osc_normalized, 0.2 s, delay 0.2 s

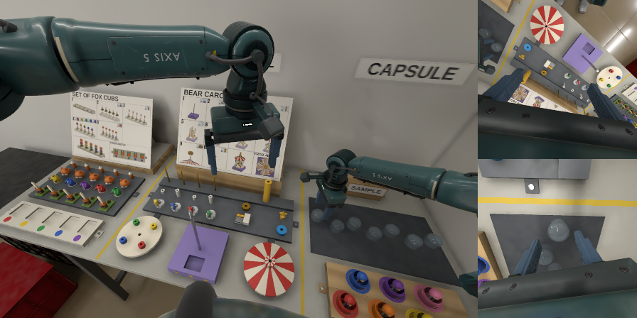R 472 -370 59, -2 0 -100, 99 -16 -1, 57. L 410 -77 361, 0 0 -100, 0 100 0, 110. Base. Head -10 40. Camera 113 -15 629, 75 -13 -64, -17 -98 0

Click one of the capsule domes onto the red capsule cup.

[0.001, 0.001, -0.019, 0.000, 0.000, 0.000, -0.04, 0.000, 0.000, 0.000, 0.000, 0.000, 0.000, -1.00, 0.000, 0.000, 0.000, 0.000, 0.000]
